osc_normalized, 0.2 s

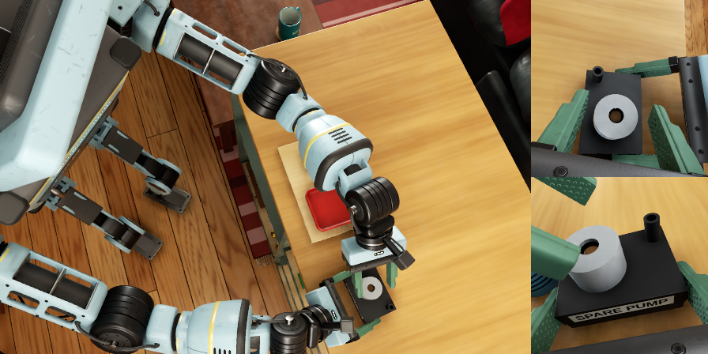R 753 36 20, 52 71 -49, 80 -60 -2, 100. L 752 60 91, 48 -49 -73, -71 -71 1, 58. Camera 564 -84 972, -12 25 -96, 87 49 2

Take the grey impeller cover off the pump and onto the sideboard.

[0.000, -0.001, 0.000, 0.000, 0.000, 0.000, -0.55, 0.010, -0.018, -0.113, 0.000, 0.000, 0.000, -0.05]
